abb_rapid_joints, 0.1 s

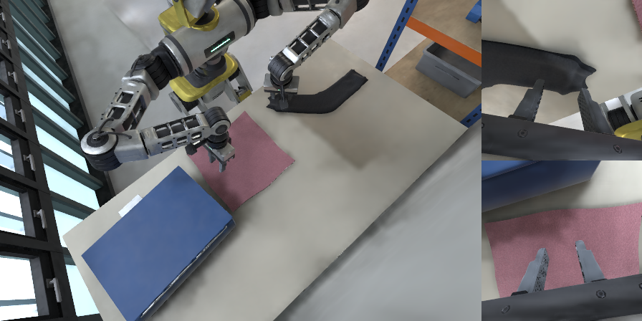R joints 109 53 -111 131 -90 91 162, 331 -228 71, 2 -23 -97, -100 -7 0, 39. L joints 109 29 -109 126 -72 84 41, 275 115 69, -17 20 -96, -78 -63 0, 48. Torso joints 322. Base. Camera 724 -338 883, -39 19 -90, 63 77 -11
T_ROB_R: MoveAbsJ [108.7,52.7,-111.1,130.7,-89.7,90.9,161.8], vmax, fine, tool0;
T_ROB_R: g_MoveTo 39.3;
T_ROB_L: MoveAbsJ [108.6,28.7,-109.3,126.4,-72.1,83.8,40.6], vmax, fine, tool0;
T_ROB_L: g_MoveTo 48.5;
Set_torso [321.8];
Set_base [0.0,0.0,0.0];

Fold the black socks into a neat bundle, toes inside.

T_ROB_R: MoveAbsJ [108.5,53.7,-111.4,129.7,-89.6,91.6,164.8], vmax, fine, tool0;
